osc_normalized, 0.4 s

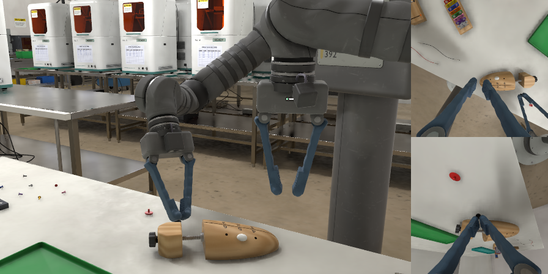R 590 -23 837, 15 51 -85, -98 16 -8, 2. L 521 180 940, -1 -1 -100, 65 -76 0, 15. Camera 975 562 1160, -59 -77 -24, -79 61 0

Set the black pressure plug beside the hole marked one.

[0.000, -0.024, 0.071, 0.094, -0.383, 0.198, 1.00, 0.000, 0.000, 0.000, 0.000, 0.000, 0.000, 0.75]
